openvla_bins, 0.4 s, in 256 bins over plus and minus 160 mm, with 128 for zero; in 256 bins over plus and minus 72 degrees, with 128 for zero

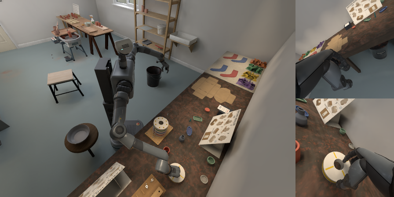R 187 557 932, -3 68 74, 100 6 -2, 39, tips 17 8 123, 27 84 125, 6 43 75, -13 40 66. L 239 -370 1688, 0 72 70, -91 -30 30, 31, tips 16 -14 123, 26 -78 125, 6 -44 75, -13 -40 66. Base. Camera 1859, 4 -69 -72

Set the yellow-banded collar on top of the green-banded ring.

128 133 132 128 128 128 104 128 128 128 128 128 128 128 128 128 128 128 128 128 128 128 128 128 128 82 128 128 128 128 128 128 128 128 128 128 128 128 128 128 128
